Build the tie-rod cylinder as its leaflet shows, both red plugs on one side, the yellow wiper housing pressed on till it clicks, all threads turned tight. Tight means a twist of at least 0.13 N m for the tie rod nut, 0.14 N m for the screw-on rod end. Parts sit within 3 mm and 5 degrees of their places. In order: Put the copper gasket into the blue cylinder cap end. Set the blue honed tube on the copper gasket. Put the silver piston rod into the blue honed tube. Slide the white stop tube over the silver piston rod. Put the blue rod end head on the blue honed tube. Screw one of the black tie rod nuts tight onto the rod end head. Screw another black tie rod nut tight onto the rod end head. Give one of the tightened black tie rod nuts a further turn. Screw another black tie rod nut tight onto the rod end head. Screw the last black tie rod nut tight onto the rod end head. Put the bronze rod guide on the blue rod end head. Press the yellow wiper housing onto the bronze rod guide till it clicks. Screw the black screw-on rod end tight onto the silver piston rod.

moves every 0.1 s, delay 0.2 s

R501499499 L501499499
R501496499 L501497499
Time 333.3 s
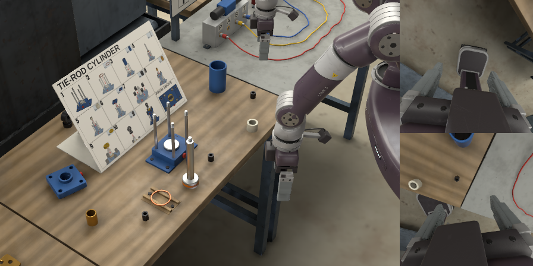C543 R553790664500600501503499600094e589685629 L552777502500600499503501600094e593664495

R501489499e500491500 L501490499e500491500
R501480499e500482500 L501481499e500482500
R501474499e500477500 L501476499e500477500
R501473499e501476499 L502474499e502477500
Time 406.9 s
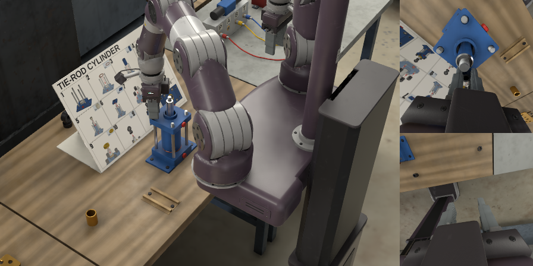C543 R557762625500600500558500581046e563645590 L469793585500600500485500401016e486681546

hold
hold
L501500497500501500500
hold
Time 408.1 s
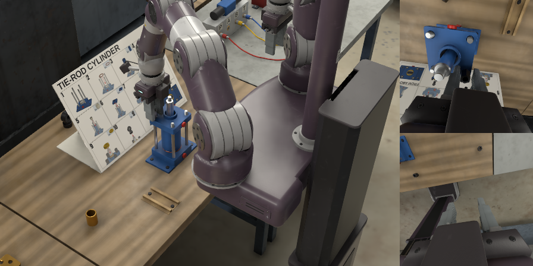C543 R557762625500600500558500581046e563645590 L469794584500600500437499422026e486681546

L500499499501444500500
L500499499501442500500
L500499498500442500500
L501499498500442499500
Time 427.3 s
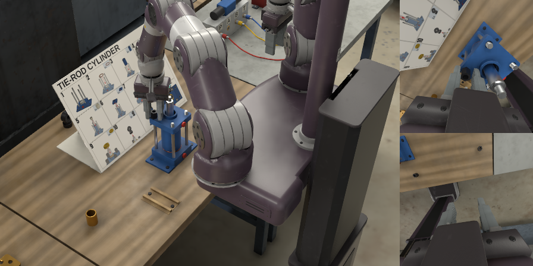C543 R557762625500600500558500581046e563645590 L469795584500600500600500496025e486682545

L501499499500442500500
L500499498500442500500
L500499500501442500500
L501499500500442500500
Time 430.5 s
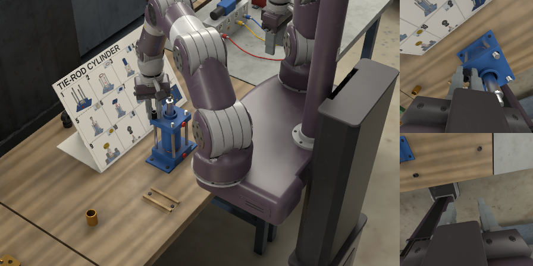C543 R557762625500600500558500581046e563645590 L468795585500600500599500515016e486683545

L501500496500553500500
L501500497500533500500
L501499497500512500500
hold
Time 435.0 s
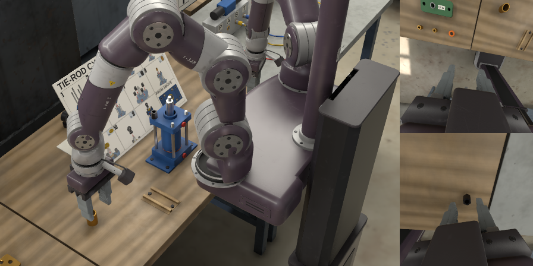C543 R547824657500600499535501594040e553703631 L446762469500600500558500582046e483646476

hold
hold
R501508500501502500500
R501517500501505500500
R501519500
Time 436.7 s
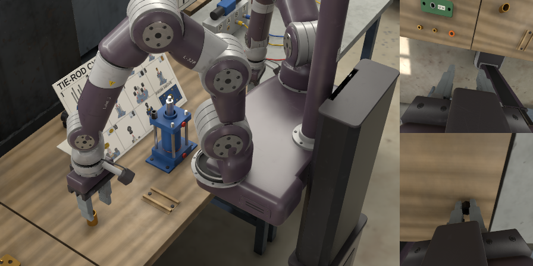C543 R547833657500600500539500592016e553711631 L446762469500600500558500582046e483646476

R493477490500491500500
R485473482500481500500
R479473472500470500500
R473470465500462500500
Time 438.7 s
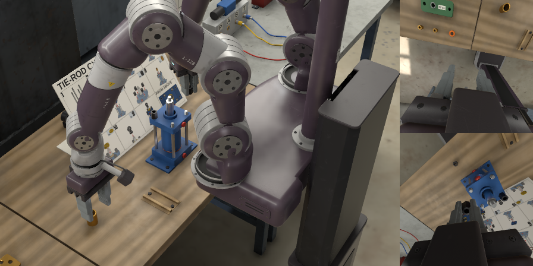C543 R493776591500600501416501446016e523657578 L446762469500600500558500582046e483646476

R500523499
R501514500
R501504500500500501500
hold
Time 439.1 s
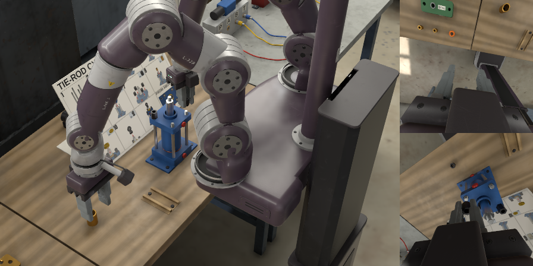C543 R492785589501600500420501441016e517664579 L446762469500600500558500582046e483646476

hold
hold
R501499501
R501503502
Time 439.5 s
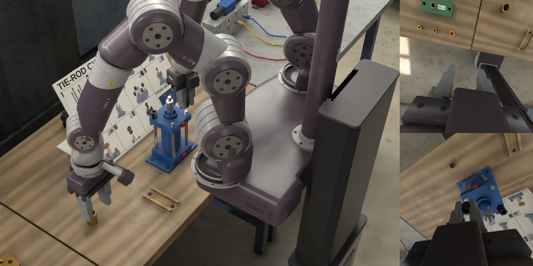C543 R492786589500600500420500441016e517665579 L446762469500600500558500582046e483646476

R501509503
R501512503
R502510501
R501507500
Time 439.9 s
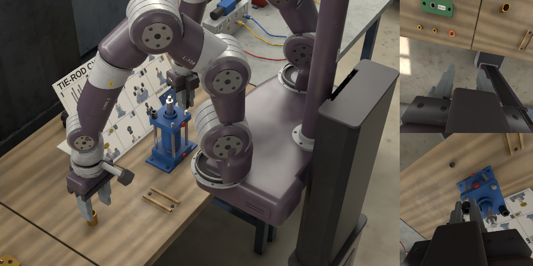C543 R491788590500600500419500441016e516666580 L446762469500600500558500582046e483646476

R501504500
R502503500
R502502500
hold
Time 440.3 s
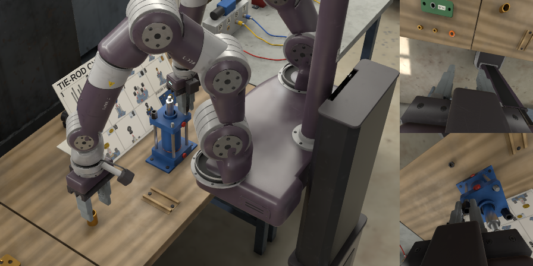C543 R491791590500600500420500441016e514669581 L446762469500600500558500582046e483646476

hold
R502499500
R502496500
R501495500
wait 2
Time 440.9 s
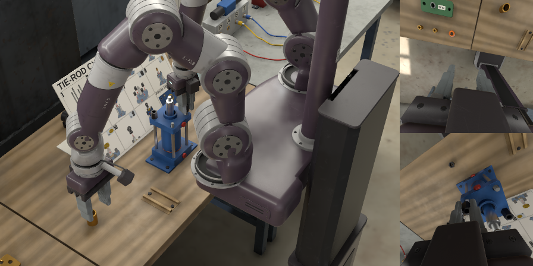C543 R492791590500600500419500441016e514669581 L446762469500600500558500582046e483646476

hold
hold
hold
R502500501
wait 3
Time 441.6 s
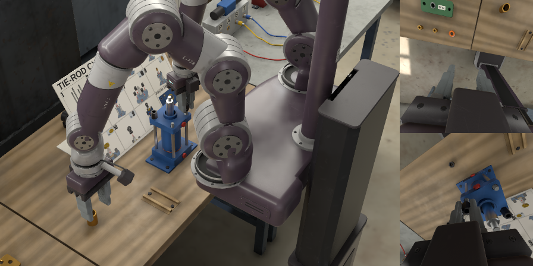C543 R491790590500600500420500441016e515668581 L446762469500600500558500582046e483646476

R501501499
R501502499
R501503499
R502503499
hold
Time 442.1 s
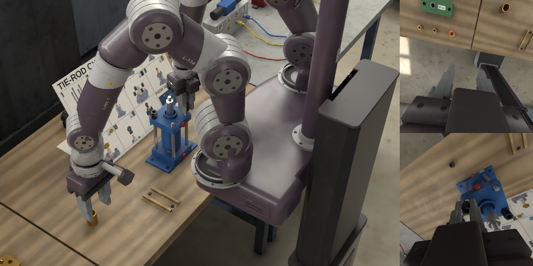C543 R491791590500600500420500441016e514669581 L446762469500600500558500582046e483646476

hold
R502499500
R502496500
R501496500
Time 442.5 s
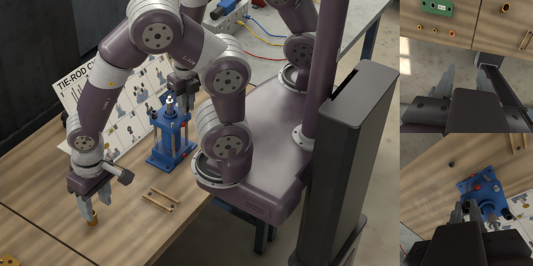C543 R492791590500600500420500441016e514669581 L446762469500600500558500582046e483646476

hold
hold
R501500499
R502502499
R502503499
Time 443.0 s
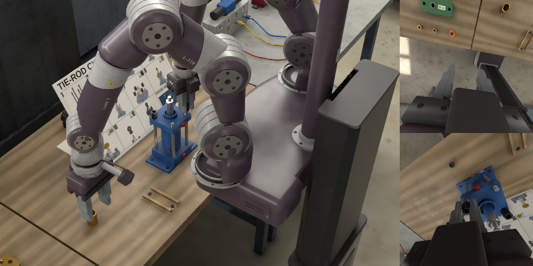C543 R492790590500600500420500441016e514668581 L446762469500600500558500582046e483646476

R501503500
hold
hold
hold
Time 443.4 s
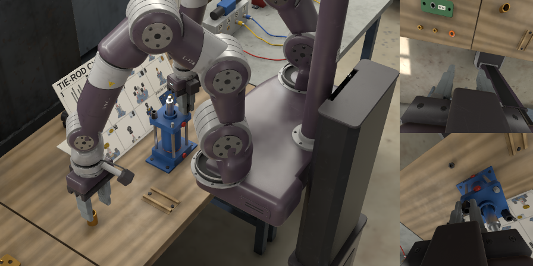C543 R492792590500600500420500441016e514669581 L446762469500600500558500582046e483646476

R502501500
R501502501500504500500
R501501501500524500500
R501500501500546500500
R501500501500556500500
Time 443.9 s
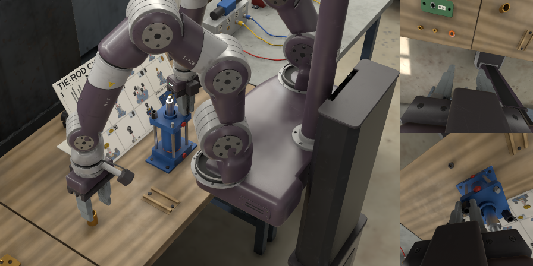C543 R492793590500600500418500442016e513670581 L446762469500600500558500582046e483646476

R502500501500558500500
R502500501500558500500
R502500501500558499500
R502500501500559499500
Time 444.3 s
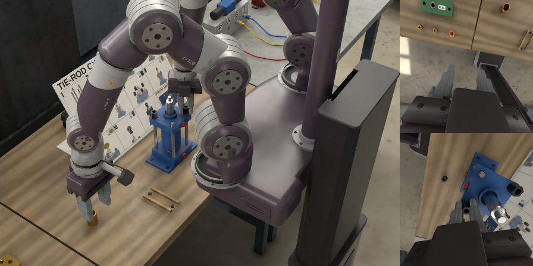C543 R491793590499600500401499515016e514670581 L446762469500600500558500582046e483646476

R502500501500559499500
R502500500500558499500
R502500500500558499500
R502500500500558499500
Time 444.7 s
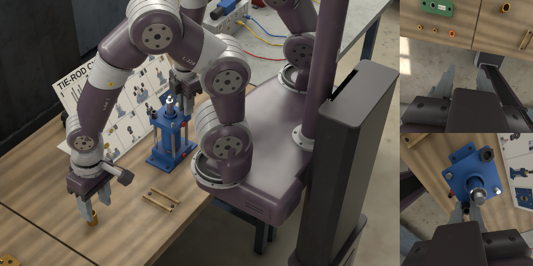C543 R491793590499600500448500586016e513670581 L446762469500600500558500582046e483646476

R502500500500558499500
R502500500500559499500
R502500500500558499500
R502500500500558499500
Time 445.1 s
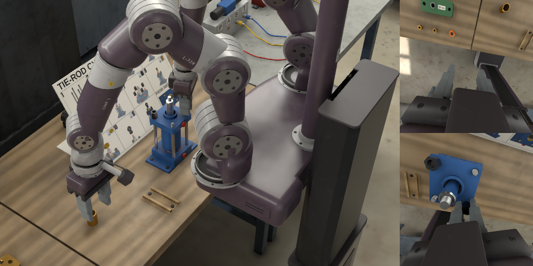C543 R491793590499600500522500598016e513670581 L446762469500600500558500582046e483646476

R502500500500558499500
R502500500500558499500
R501500500500558499500
R501500500499558499500
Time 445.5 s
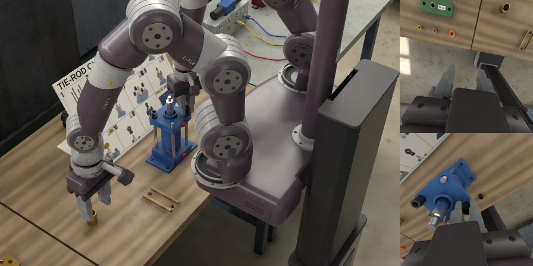C543 R491793590499600500593501536016e513670581 L446762469500600500558500582046e483646476

R501500500500558500500
R501500500500559500500
R501500500500559500500
R501500500500558499500
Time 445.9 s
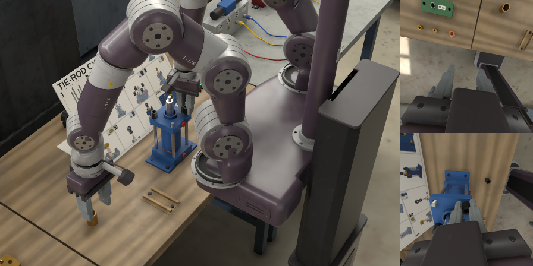C543 R491793590500600500593501462016e513670581 L446762469500600500558500582046e483646476

R501500500500554500500
R501500500500534500500
hold
R501500501500502500500
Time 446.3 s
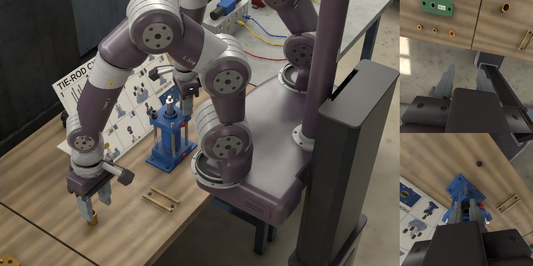C543 R492793590499600500522500402016e513670581 L446762469500600500558500582046e483646476

hold
hold
R501500500500500500510
R501500500500500500509
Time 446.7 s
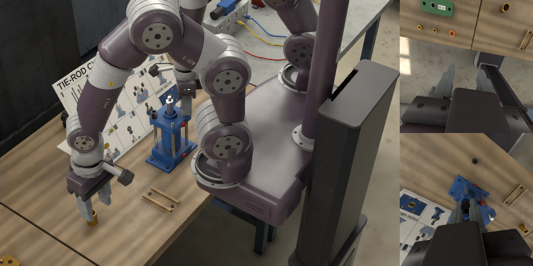C543 R492793590499600500511500401016e513670581 L446762469500600500558500582046e483646476

R501500501500496500500
R501499500500475500500
R502499500500454500500
R502499500500444500500
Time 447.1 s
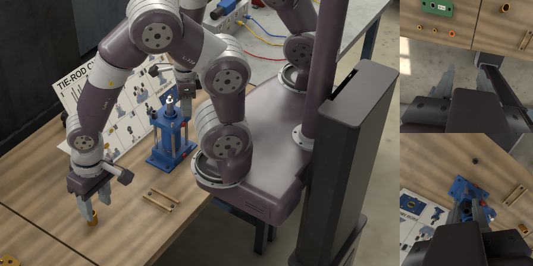C543 R491793590499600500513500401025e513670581 L446762469500600500558500582046e483646476

R501499500499442500500
R501499500499442500500
R501499500499442500500
R502499500500442501500
